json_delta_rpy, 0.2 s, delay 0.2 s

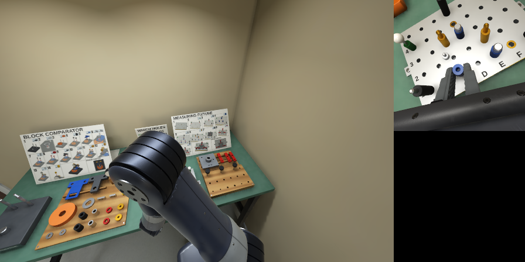R 360 196 26, 63 -17 -76, -26 -97 0, 17. Base. Camera 24 133 706, 76 -20 -61, -25 -97 0

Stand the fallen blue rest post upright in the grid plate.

{"arm": {"position": {"x": -0.8, "y": -0.1, "z": -4.8}, "grip": 0.00}}
